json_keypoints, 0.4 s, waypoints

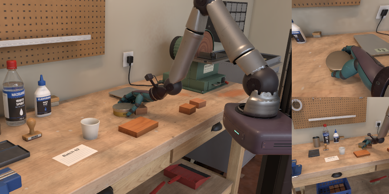R 496 -296 22, 63 15 -76, 37 -92 13, 87, tips 20 7 126, 21 114 120, 4 104 124, -12 115 117, -28 112 97. Camera 565 968 490, -11 -95 -30, -99 10 5
{"arm": {"points": [419.6, -313.4, 113.2, 476.0, -246.4, 15.2, 515.5, -344.9, 29.1], "thumb": [20.5, 7.1, 125.6], "index": [21.2, 114.0, 119.6], "middle": [3.9, 104.3, 124.4], "ring": [-12.4, 114.9, 117.0], "little": [-28.0, 112.2, 96.5]}}

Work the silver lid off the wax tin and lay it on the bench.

{"arm": {"points": [418.9, -314.0, 104.1, 476.8, -252.9, 6.9, 510.8, -338.0, 17.5], "thumb": [19.6, 26.0, 124.9], "index": [20.7, 113.4, 119.5], "middle": [4.5, 86.6, 124.8], "ring": [-12.4, 115.8, 116.7]}}
